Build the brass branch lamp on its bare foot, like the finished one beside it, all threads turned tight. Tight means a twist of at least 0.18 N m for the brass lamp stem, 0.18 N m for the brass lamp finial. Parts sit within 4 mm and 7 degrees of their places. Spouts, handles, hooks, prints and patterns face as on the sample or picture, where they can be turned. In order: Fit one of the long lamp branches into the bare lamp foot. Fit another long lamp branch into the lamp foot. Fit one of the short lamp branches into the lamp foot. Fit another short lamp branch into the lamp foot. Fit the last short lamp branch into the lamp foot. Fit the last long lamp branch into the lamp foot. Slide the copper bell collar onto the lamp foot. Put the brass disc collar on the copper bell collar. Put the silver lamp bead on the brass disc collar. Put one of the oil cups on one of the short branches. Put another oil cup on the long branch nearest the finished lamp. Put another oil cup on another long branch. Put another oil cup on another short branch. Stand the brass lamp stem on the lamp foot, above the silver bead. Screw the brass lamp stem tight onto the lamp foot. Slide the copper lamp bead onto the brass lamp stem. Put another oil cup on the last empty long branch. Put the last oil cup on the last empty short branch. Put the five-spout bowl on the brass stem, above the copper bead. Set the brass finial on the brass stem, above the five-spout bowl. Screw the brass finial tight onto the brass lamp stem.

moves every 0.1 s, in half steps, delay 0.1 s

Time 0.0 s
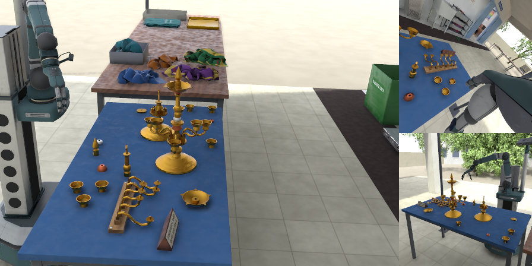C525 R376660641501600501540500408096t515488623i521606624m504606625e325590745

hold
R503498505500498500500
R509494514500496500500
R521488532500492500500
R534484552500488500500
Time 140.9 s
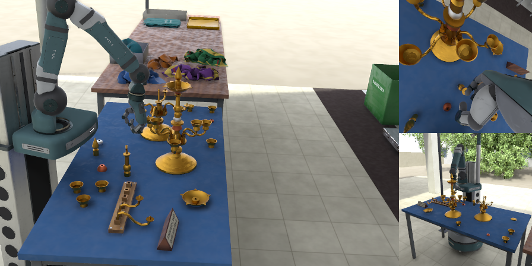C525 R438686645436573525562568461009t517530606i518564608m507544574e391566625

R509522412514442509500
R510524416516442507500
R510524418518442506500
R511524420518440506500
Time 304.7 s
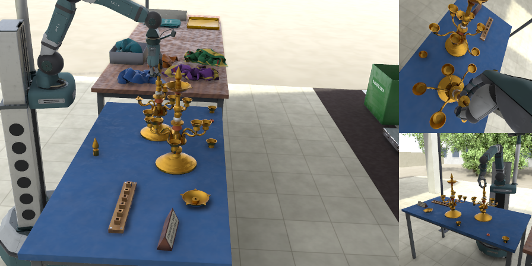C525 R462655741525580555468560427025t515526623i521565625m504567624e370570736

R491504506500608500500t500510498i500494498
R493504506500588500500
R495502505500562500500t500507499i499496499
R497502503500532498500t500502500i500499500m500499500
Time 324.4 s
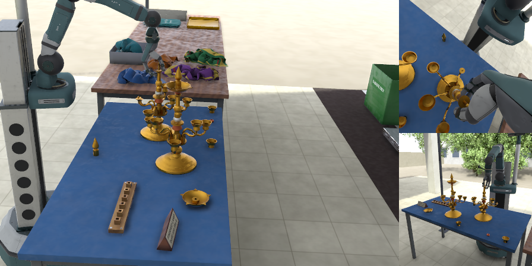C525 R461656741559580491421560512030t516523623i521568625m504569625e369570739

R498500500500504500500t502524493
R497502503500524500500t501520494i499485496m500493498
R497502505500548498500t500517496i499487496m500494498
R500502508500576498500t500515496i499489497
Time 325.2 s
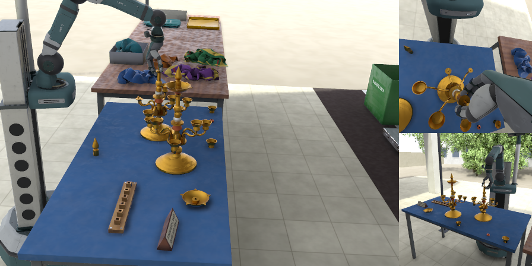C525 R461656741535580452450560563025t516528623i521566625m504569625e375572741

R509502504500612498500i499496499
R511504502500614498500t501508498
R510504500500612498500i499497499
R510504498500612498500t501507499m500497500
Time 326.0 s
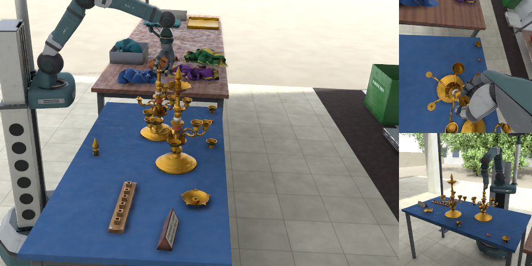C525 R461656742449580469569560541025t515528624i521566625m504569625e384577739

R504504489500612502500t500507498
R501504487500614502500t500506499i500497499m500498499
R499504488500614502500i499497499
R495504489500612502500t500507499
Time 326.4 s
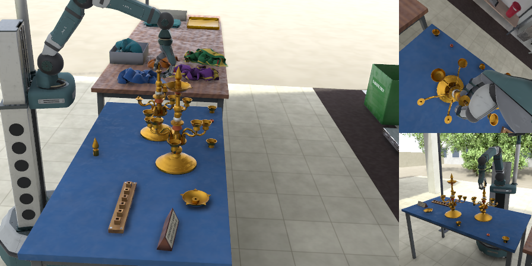C525 R462656742443580518577559476025t515528623i522566625m504569625e382576736

R494504489500612502500i499497499
R492502490500612502500
R490504492501612504500
R489504494501612504500
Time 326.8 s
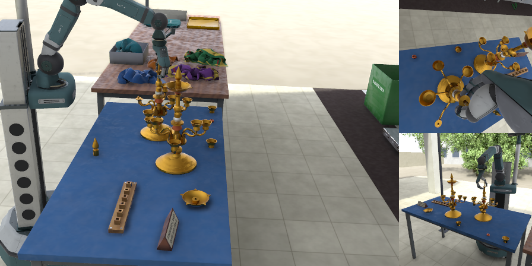C525 R462656742476580555534560427025t515528624i522566625m504569624e376572735

R487504497500612502500t500508498i499496499
R487504499500612502500t500509498m501497500
R488504501500614502500i499495499
R488504503500612502500t500510498i499494499
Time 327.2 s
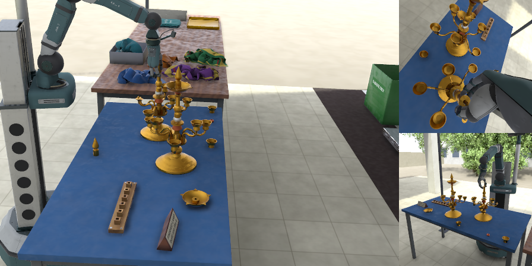C525 R462656741525580555468560427025t515528623i522566625m504569624e370570736

R489504505500608502500
R491504506500590500500
R493504506500564500500t500508498i499496499
R495504503500534498500t500502500i500499500m500499500
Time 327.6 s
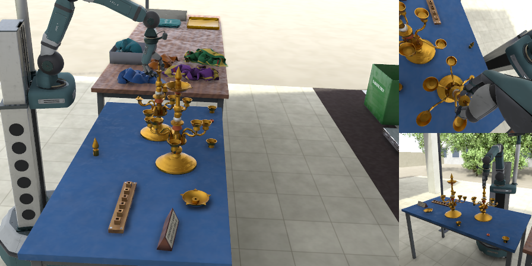C525 R462656741555580522426560470025t515528623i522566625m504569625e368569738

R496502501500512498500t500499500i500501500m500501500
Rt500497500i500504500m500504500
hold
Rm500502500
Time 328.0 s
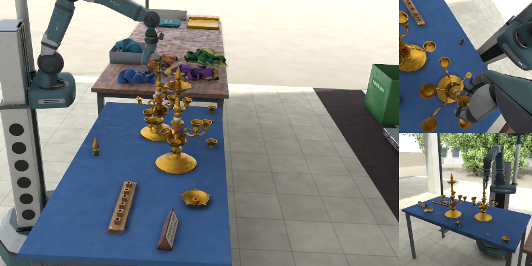C525 R462656741558580514422560481029t515525624i522567625m504570625e369569738

R498502500500498498500
R500502498500478498500
R501500496500452500500t500502500
R503500493500422500500
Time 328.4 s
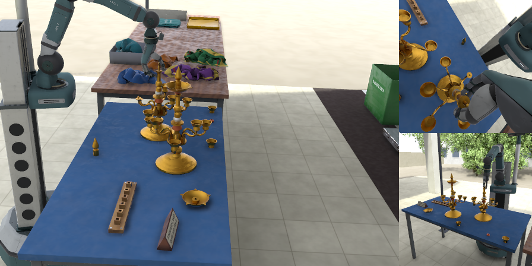C525 R462656741557580518424560476033t516523624i522569625m504572625e368569738

R507500492500400498500
R507500494500392498500t499502500
R507500496500390500500t499502500
R508500498500388500500
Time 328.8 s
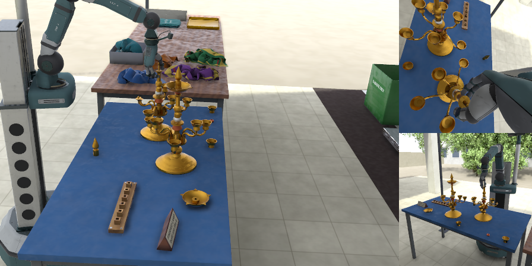C525 R462656741533580550456560433032t516523624i522569625m504572625e370570736

R508500498500388500500
R508500500500388498500t498502499
R509500502500388498500
R509500504500390500500
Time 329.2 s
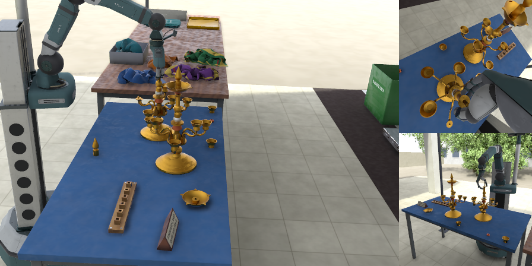C525 R462656741484580558521560423032t516524624i522569625m504572625e375572735

R508500507500390500500
R506500507500388500500
R504500507500388500500t500501500
R502500508500390500500
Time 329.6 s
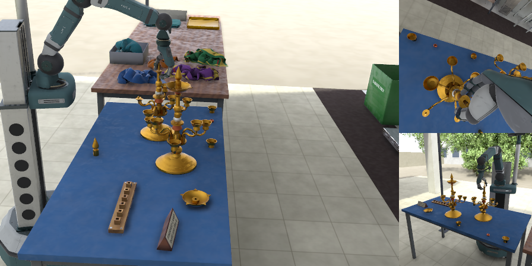C525 R462656742446580527571560465031t514525623i522569625m504572625e382575736

R498500511500390500500
R498500509500390500500
R495500507500390500500
R493500506500390500500t500500501
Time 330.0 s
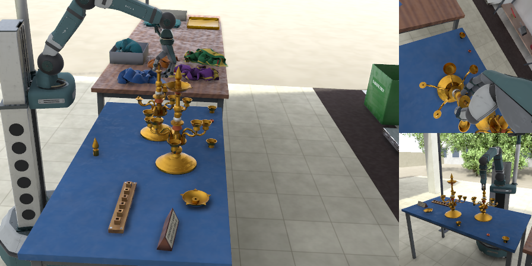C525 R461656742444580477574560530031t515525623i522569625m504572625e384577738

R493500506500390500500
R493500504500390500500
R492500502500390500500t500501500
R492500500500390502500
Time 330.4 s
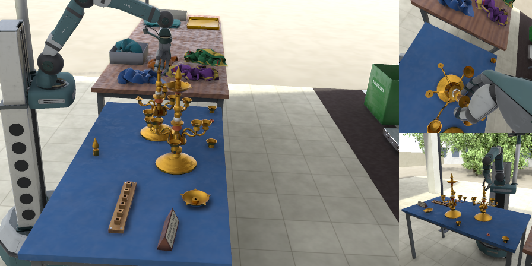C525 R461656741480580443527560575032t515523624i522569625m504572625e381575740

R491500498498390502500
R493500495500390500500
R493500495500390500500t499502499
R494500493500390502500
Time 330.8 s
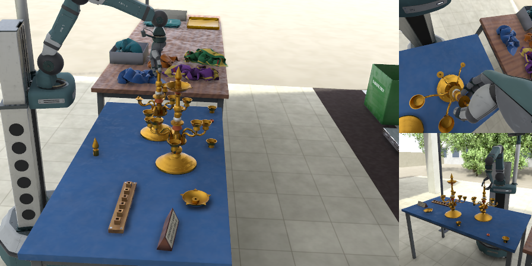C525 R461656741529580447462560570032t516524624i522569625m504572625e375572741

R496500493498394502500
R497500495500414500500
R497500495500438500500
R497502497500466500500
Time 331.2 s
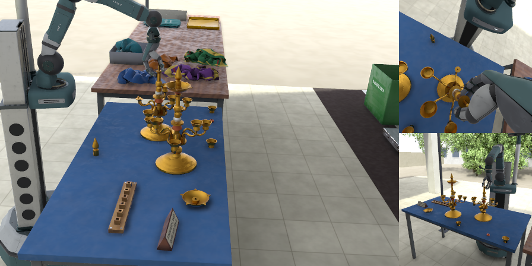C525 R461656741558580482424560524032t516524623i522569625m504572625e370570739

R500500500
hold
hold
Rt499498501i499498501m500496501
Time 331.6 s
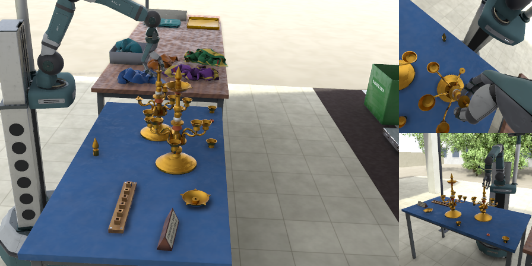C525 R461656741559580491421560512032t516524623i522569625m504572625e370570739

Rt500505500i499498500m500499500
Rt501515497i499492498m500496499
R500500500500500500500t501521495i499489497m500496498
R498500500500504500500t501517495
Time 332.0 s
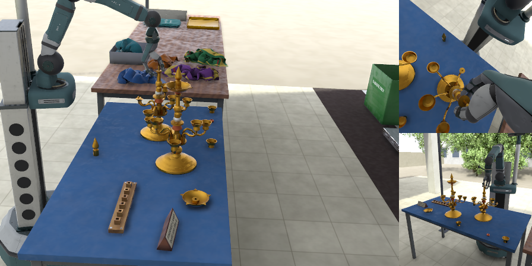C525 R462656741559580491421560512026t516527623i521567625m504569625e370570739

R497500503500522500500t500515496i500488497m500495499
R497502505500546498500t500513497
R499502506500574498500t500512497i499489497m500496499
R502502508500596498500t501511497i499491497
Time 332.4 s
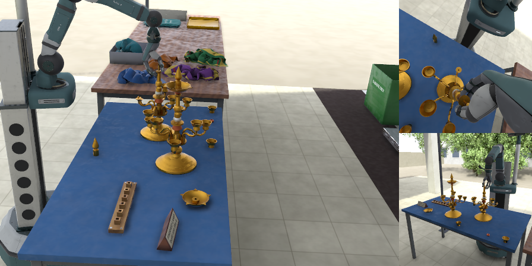C525 R462656741555580477426559531024t515528623i522566625m504568624e371570739

R502502510500606498500t501510498i499493498m501498499
R504502509499606496500t501509498
R508502507499606496500t501509499
R507502505500606498500
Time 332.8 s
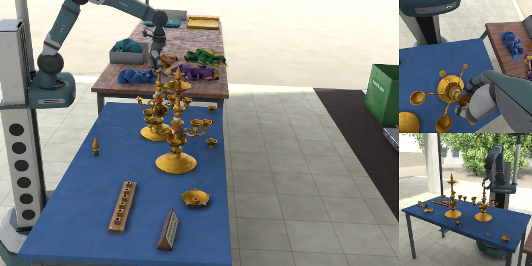C525 R461656741522580444469560574025t515528623i522566625m504568624e376573741

R509502504500606498500t501510498
R509502502500608498500
R510502500500608498500
R510502498500606498500
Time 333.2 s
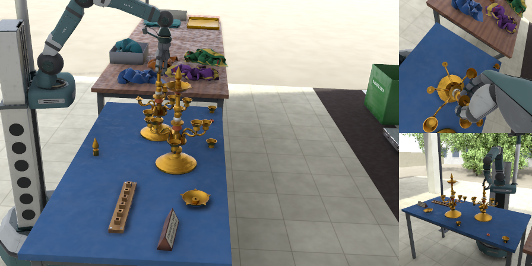C525 R461656741476580445531560573025t515528623i522566625m504569624e382576740

R509504496500606500500
R507504494500608500500
R507502492500608500500
R504502491500606502500
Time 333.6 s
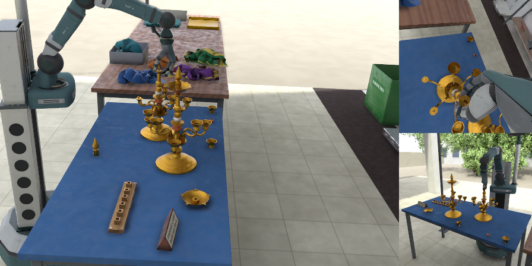C525 R461656742444580479575559528024t515528623i522566625m504569624e384577738

R504502489500606502500
R502502489500606502500t503509498
R500502490500606502500
R498502490501606504500
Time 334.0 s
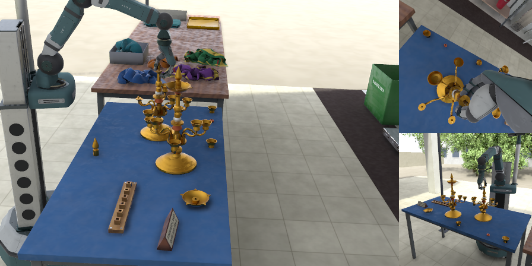C525 R462656742450581531569559459024t515528623i522566625m504569624e380575736

R494502491501606504500
R492504492500606502500
R490504492500606502500
R489502494501606504500
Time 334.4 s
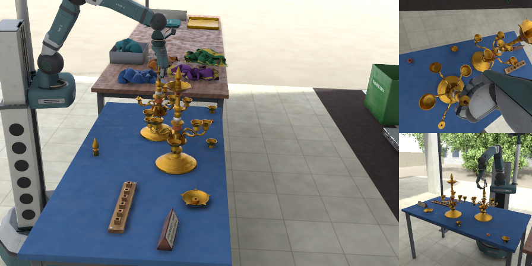C525 R462656741482580557527560424024t516528623i522564624m505569624e376572735

R487502497501606504500t501510498m500495499
R487504499501602504500
R488504501501582504500
R488504503501560504500t500507498i499498499m500495499
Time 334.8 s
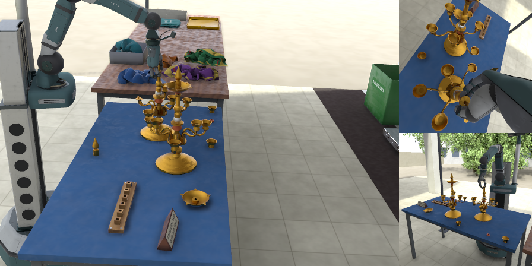C525 R463656741530580553463561430023t517528623i521562624m505570624e370570736

R490502502500534502500t500503500i499500500m500498500
Rt500499500i500503500m500501500
Rt500497500i500505501m500503500
Ri500504501
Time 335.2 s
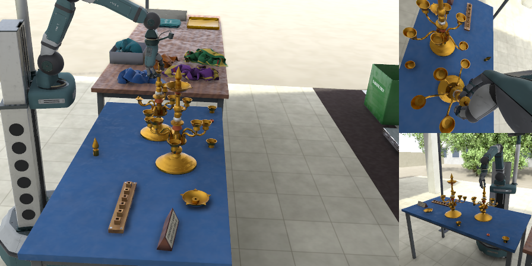C525 R462656740537580548452560436025t517526624i522563624m505570624e369570736

Rm500501500
R498500500500496500500t499501500m500499500
R500500500500476500500t499502500
R504500499500452500500
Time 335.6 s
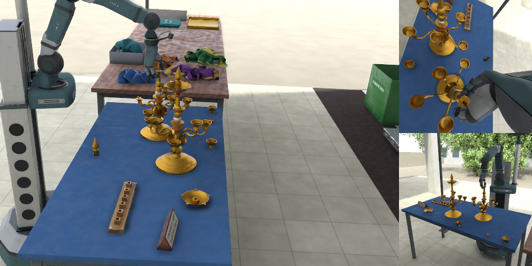C525 R462657741535580549454560435031t518523623i521566625m505572624e369570736

R506500499500426500500t498503500
R508500498500404498500t498503499
R508500500500396498500i500500499
R507500503500398500500
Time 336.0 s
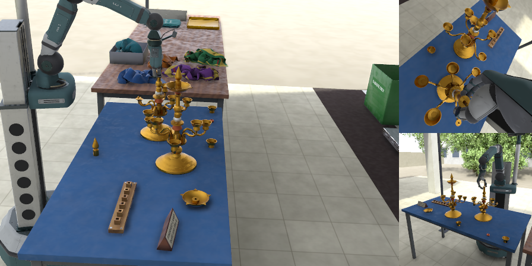C525 R462656741501580560499560420029t517525623i522566625m505571624e373571736

R505500503500416500500
R504500501500440498500i500499500
R502500500500468498500
R500500500500490500500
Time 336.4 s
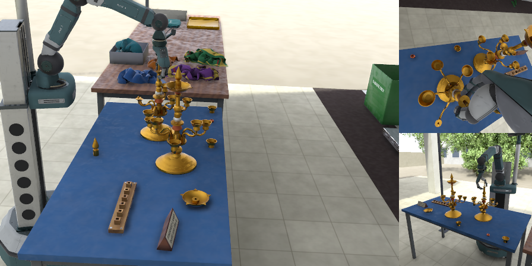C525 R462656741469580552541560432029t517525623i522567624m505571624e377573735

Rt499501500
hold
Rt498498501i500503501m499502501
R498504500t499501501i499501501m499500501
R498506500t500507500i499497500m499498500
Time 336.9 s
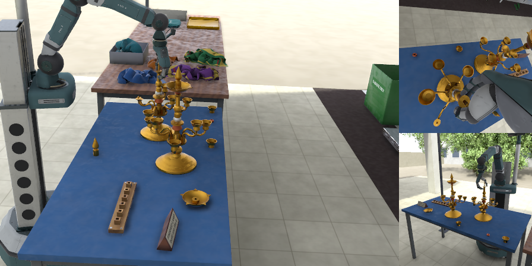C525 R462657741468580551542560432031t516524623i522568625m505572625e378573735

R498504500t501517496i499490497m500494498
Rt502526492i499484495m500492497
Ri499483495
Ri499480494m500492498
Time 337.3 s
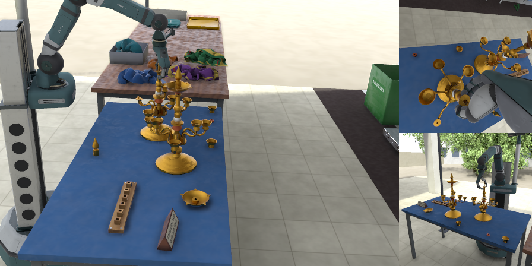C525 R462657742469580551543560432025t516529623i521569625m504569624e377573735

hold
hold
hold
R498502498501512504500
R498502498501524504500
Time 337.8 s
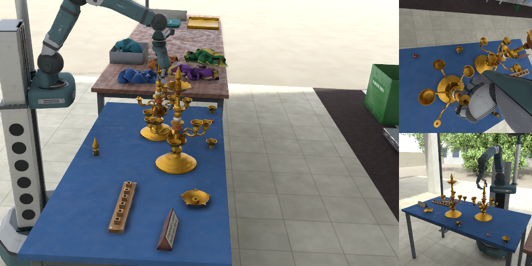C525 R462657742469580551543559432025t516529623i521568625m504569624e377573735

R495504497501538504500
R495504497501548504500
R495504497501554504500
R493504497501556504500
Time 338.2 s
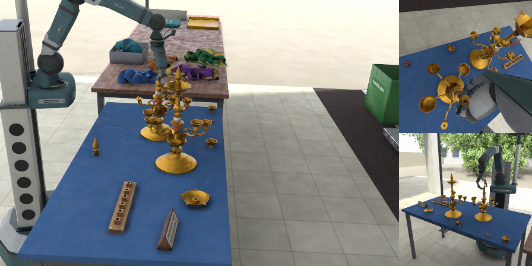C525 R462657742484580557525560424025t515529623i521568625m504569624e375572735

R494502499501556504500
R494504499501554506500
R492504500501554504500
R490504502501556504500
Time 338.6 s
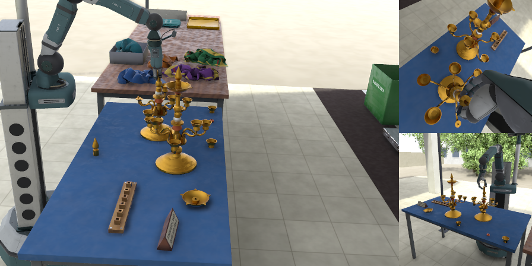C525 R462657741508580560492560421025t514528623i522566625m504571624e372571736

R488504503501556504500t504522493i499485494m500489497
R489504505500554502500
R489504505500544502500i499488496m500488497
R489504506500532502500i499493498
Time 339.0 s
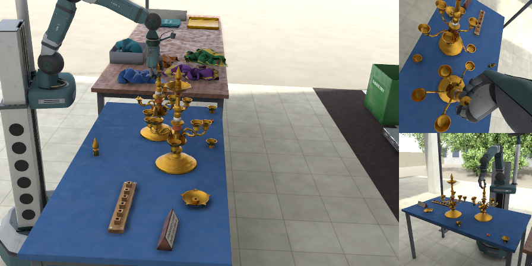C525 R463657741530580552461561431021t516529623i522560623m505571624e370570736

hold
R491504506500506500500
hold
hold
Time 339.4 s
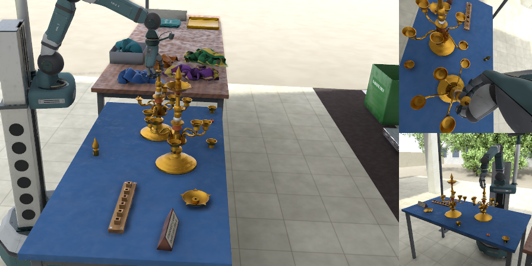C525 R463657741537580548451560437020t515529623i522558623m505571624e370570737

Rt503517495i499497499m500491498
Rt501506499i500499500m500497500
Rt500499500i500501500m500501500
Rt500497500i500503500m500503500
Rt499497500i500504500m500504500
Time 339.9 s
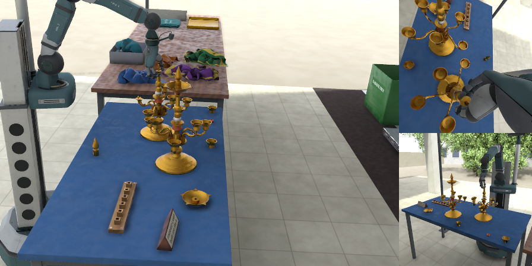C525 R463657741537580548451560437022t516527623i523558623m505571624e370570737

Rm500502500
Ri499505501m500498500
Rm500496500
Ri499505502m500497500
Ri499506502
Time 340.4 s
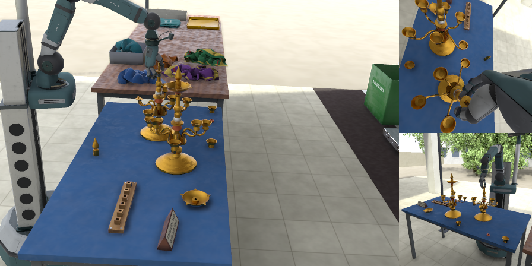C525 R463657741538580548451561437026t515525623i523560622m505572624e370570737

hold
Ri498506502
Rt499500499i498506502m500498499
R493502504500496502500i498507502
R493504504500478502500
R495504503500454502500i499507502m500498500
R498504502498426502500i499507502
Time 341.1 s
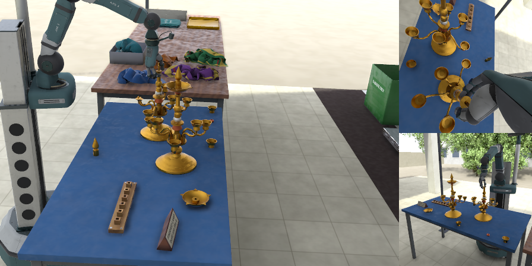C525 R463657741534579550456561434026t515525623i522561623m505571624e370570736

R501504504498404502500m500500501
R506502501500394500500t500501501m500501500
R508502500500396500500i500498499
R505502503500416500500i500496499
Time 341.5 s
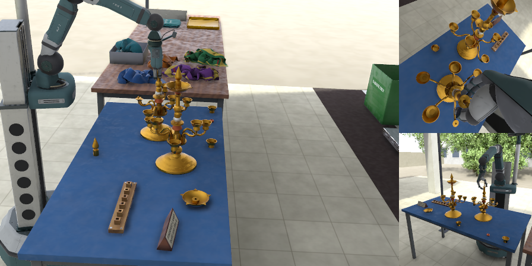C525 R462657741489580559514560421031t515523623i521569625m505570624e376572735

R502500502500440500500t501498501i499503501m500497501
R502500502500468500500i500503501
hold
Ri501500500m500501500
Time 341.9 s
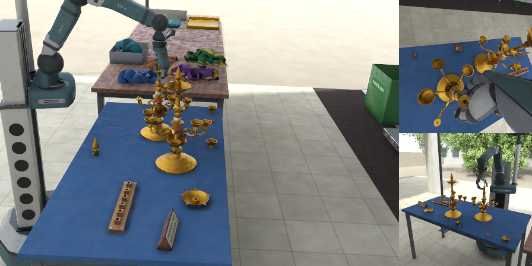C525 R462657741468580551542560432034t516521624i521571625m505569625e378573735

Rt500511498i500493498m500498499
Rt501520495i499487497m500495498
Rt500513497i499492498m500496499
Rt500511498i499491498m500494498
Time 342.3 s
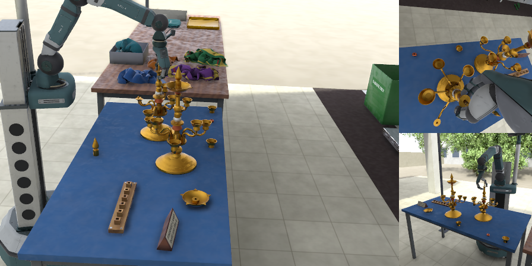C525 R462657742468580551542560432027t516527623i521568625m504569625e378573735

Rt500512498i500489498m500492498
Rt500515496i500487497m500491497
Rt501518495i499486496
R500502498t501522493i499483494m501491496
R500502498500508502500
